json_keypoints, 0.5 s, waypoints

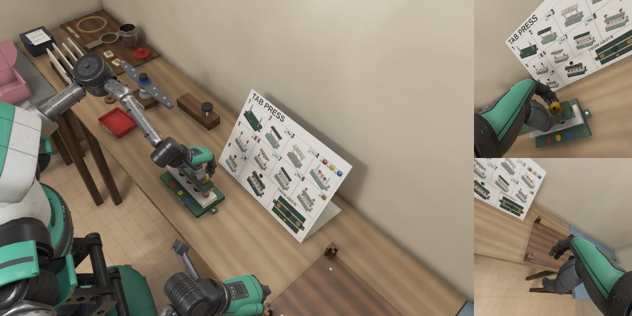R 440 -411 258, 0 0 -100, 100 -1 1, 50, tips 15 14 124, 24 79 126, 7 79 126, -10 40 66, -21 39 59. L 516 13 151, 0 0 -100, -90 -43 -1, 21, tips 15 -28 124, 23 -64 125, 6 -63 125, -10 -43 56, -22 -42 51. Base. Camera 313 -658 1064, 27 58 -77, 91 -42 0
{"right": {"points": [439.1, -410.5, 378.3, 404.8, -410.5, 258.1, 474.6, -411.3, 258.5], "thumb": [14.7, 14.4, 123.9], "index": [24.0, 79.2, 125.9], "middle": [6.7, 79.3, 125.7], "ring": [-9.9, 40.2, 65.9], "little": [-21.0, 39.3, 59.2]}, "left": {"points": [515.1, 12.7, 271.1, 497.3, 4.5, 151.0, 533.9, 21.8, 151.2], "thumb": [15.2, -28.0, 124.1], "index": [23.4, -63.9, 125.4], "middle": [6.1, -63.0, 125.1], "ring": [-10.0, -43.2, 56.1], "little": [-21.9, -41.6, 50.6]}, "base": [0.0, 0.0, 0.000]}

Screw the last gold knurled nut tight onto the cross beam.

{"right": {"points": [438.8, -410.2, 378.0, 404.6, -410.1, 257.8, 474.5, -410.7, 258.2], "thumb": [14.5, 14.5, 123.9], "index": [24.0, 79.3, 125.9], "ring": [-10.0, 40.1, 65.9], "little": [-21.1, 39.3, 59.0]}, "left": {"points": [515.4, 13.5, 262.6, 504.0, 8.4, 142.5, 527.7, 19.6, 142.6], "thumb": [17.7, -54.6, 114.2], "index": [21.5, -48.7, 120.4], "middle": [5.8, -52.1, 120.7], "ring": [-10.1, -43.5, 56.0], "little": [-21.3, -41.2, 51.3]}, "base": [0.1, 0.2, 0.000]}
